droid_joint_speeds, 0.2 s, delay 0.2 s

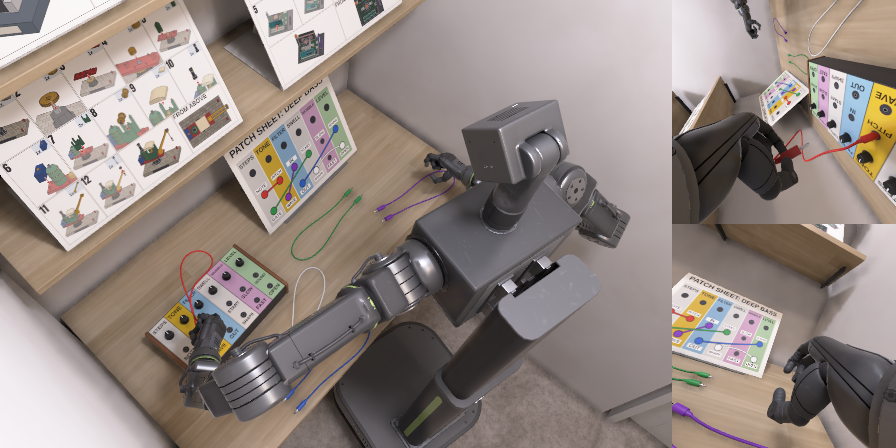R joints -31 41 -5 116 9 -1 44, 407 -238 928, 52 43 -74, 82 -1 58, 13, tips 14 22 90, 14 57 92, 5 36 62, -9 34 55, -18 32 50. L joints 25 108 -93 99 52 55 -47, 316 529 1005, 85 21 -49, -28 96 -6, 0, tips 15 -29 90, 16 -47 91, 6 -38 53, -9 -37 47, -19 -35 43. Torso joints 842. Base. Camera -176 562 2187, 39 -32 -86, -56 -83 6

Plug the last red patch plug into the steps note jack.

[0.00, 0.00, 0.00, 0.00, 0.00, 0.00, 0.00, 0.84, 0.000, 0.000, 0.000, 0.000, 0.000, 0.000, 0.000, 0.000, 0.000, 0.000, 0.000, 0.000, 0.000, 0.000, 0.000, -0.02, -0.50, -0.09, -0.64, 0.16, 0.20, -0.01, 0.99, 0.000, 0.000, 0.000, 0.000, 0.000, 0.000, 0.000, 0.000, 0.000, 0.000, 0.000, 0.000, 0.000, 0.000, 0.000, 0.000, 0.000, 0.000, 0.00]
